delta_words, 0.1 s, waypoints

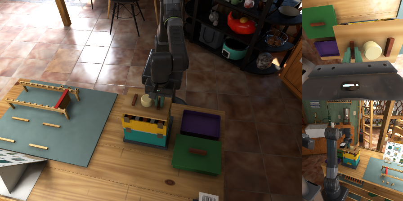R 24 746 601, 0 100 0, -98 0 22, 11. Base. Camera 1893, -1 77 64, 100 1 0

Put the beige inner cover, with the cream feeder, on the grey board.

R left 23 up 15 near 1 tipaway 0 close 11 B501500500
